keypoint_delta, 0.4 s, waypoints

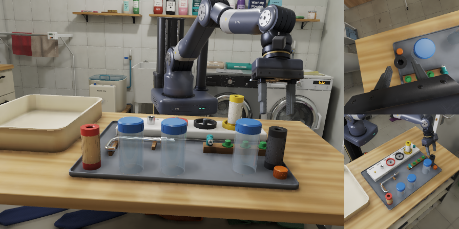R 256 169 653, -2 92 -40, -100 -1 2, 53. Camera 318, 1 28 96, 100 -3 0

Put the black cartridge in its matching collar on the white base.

R504516492500493485500495487
